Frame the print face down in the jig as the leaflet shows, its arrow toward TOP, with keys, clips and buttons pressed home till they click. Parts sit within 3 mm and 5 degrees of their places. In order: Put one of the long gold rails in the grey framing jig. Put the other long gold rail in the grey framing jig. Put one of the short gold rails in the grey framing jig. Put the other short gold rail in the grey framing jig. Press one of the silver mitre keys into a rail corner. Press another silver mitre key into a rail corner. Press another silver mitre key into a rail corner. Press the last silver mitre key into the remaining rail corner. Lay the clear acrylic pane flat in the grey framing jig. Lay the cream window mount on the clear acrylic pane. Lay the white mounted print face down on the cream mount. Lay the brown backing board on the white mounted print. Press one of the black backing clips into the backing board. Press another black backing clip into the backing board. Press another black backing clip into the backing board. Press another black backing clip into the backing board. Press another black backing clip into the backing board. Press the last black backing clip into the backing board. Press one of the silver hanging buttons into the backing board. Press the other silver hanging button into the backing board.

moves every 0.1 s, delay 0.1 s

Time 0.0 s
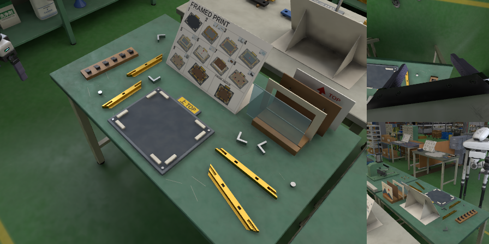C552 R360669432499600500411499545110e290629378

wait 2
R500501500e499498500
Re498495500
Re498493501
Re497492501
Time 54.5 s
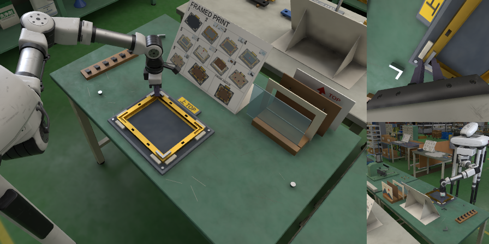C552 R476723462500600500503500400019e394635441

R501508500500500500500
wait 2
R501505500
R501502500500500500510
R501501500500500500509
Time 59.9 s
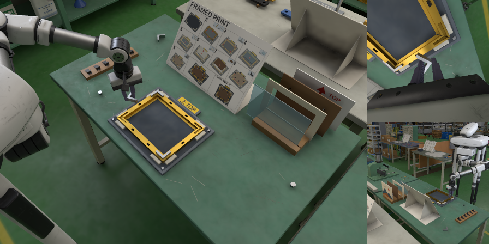C552 R449713443500600501406501466019e366626431

R483512466499527500500e485507492
R489518478500518500500
R495513490500509500500
R499505497
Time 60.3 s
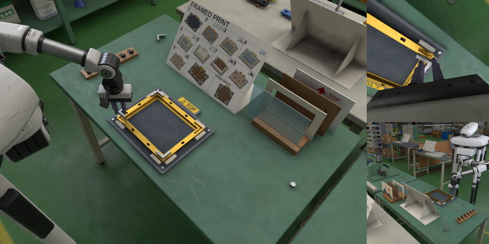C552 R442718430500600500400500501019e358627427

hold
R500500500
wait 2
R500504500500501500500
R500509499500502501500
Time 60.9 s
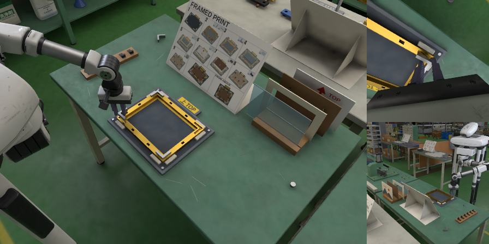C552 R442719430500600500400500502019e358628427

R500511499
R500509500500501500500
R500505500
hold
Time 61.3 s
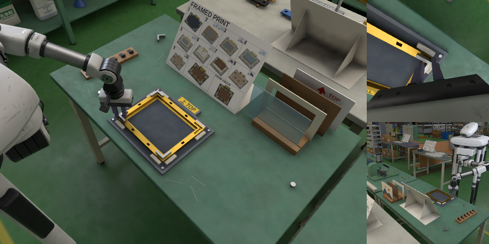C552 R442723429500600500400500504019e359630428

hold
R499506500
R499509500
R500509500
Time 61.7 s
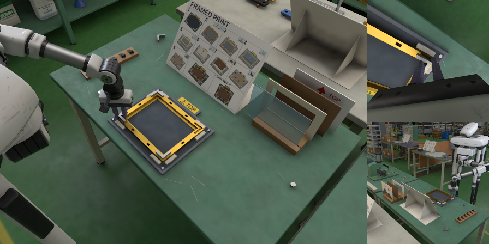C552 R442723429500600501400500504019e359630428

hold
hold
R499505500
R499502500499500500510
R499502500499500500509
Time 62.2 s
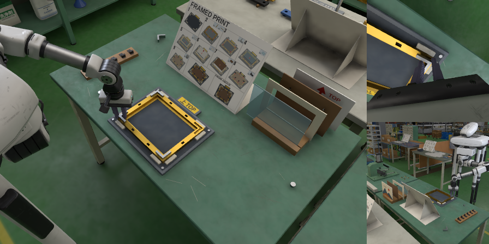C552 R443723429500600500400500504019e359630428

hold
R500501500
hold
hold
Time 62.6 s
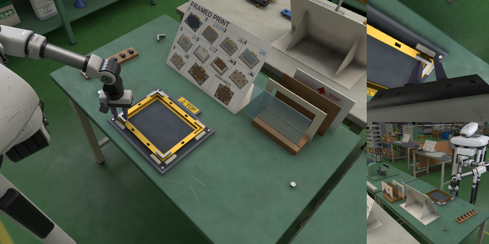C552 R442723429500600500400500504028e359630428

hold
R500488502500498500500
R500478507500494500508
R501481519500484501500
R502492532500474501500
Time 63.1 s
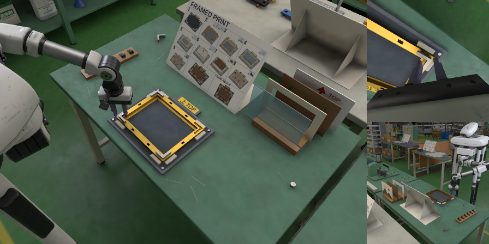C552 R442719431500600500400500500028e358627427

R503501542500467500500
R502505546500463500500
R501506547500462500500
R502505547500462500500
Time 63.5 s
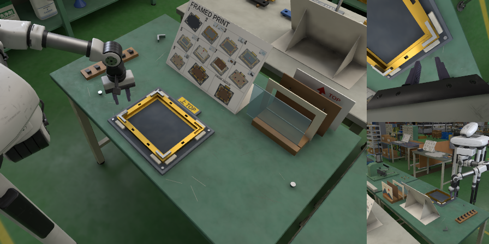C552 R443717444500600500407500463036e361628429

R502505547500463500500
R502505545501464500500
R501504537501470501500
R501503527500477500500
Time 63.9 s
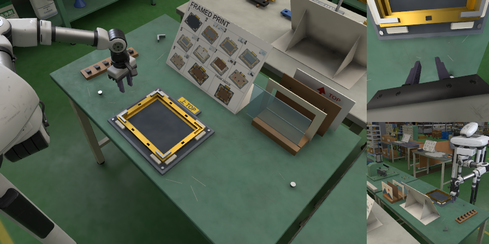C552 R444719467500600500446500416036e366632432

R501502515501488500500
R500501506501496500500
hold
hold
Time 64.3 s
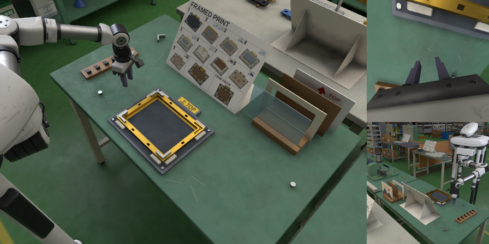C552 R444720474500600500465500406036e369633434

hold
B507501500
B520501500
B535501500
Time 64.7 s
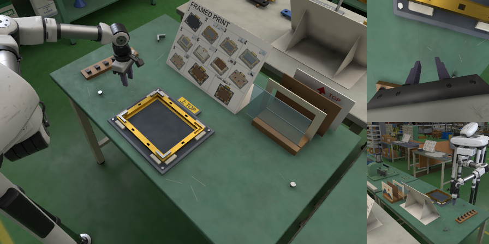C552 R444720474500600500465500406036e369633434

B547501500
B556502499
B562502499
B563502499
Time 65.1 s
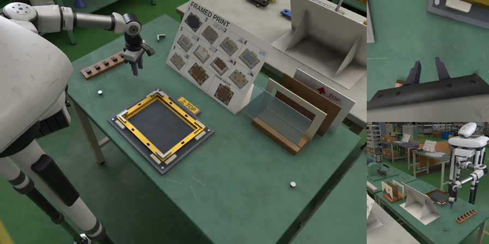C552 R455720493500600500465500406036e378633450

B560502500
B553502500
B543502500
B531501500
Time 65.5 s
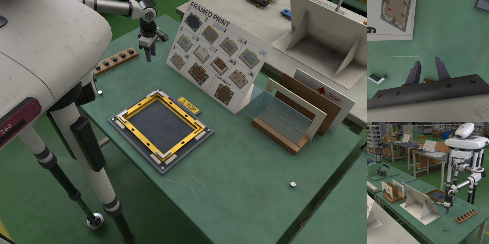C552 R467720515500600500465500406036e391633473

B517501500
hold
hold
hold
